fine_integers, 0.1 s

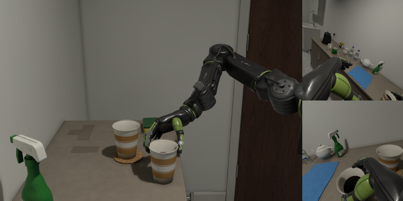R 424 -395 105, 66 46 -60, 60 -80 4, 78, tips 15 2 125, 21 95 126, 4 94 126, -12 91 122, -27 92 108. L 323 57 378, 26 -81 -52, -96 -25 -10, 96, tips 15 12 123, 21 -106 124, 4 -106 125, -13 -107 122, -28 -104 102. Camera 1075 215 556, -66 -67 -32, -71 70 -1
42376,-39472,10511,-24682,-8484,-12571,7797,1549,180,12522,2090,9541,12554,373,9413,12554,-1239,9072,12172,-2745,9195,10824,32347,5741,37777,18182,-14994,11163,9600,1500,1195,12310,2112,-10563,12425,397,-10616,12531,-1257,-10692,12153,-2816,-10436,10223

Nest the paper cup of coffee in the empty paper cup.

42417,-39489,10878,-24697,-8497,-12590,6148,1524,1408,12570,2093,8709,12656,378,9119,12580,-1240,8995,12173,-2747,9272,10825,32343,5744,37778,18174,-14985,11161,9600,1500,1195,12310,2112,-10563,12425,398,-10616,12531,-1257,-10692,12153,-2816,-10436,10223
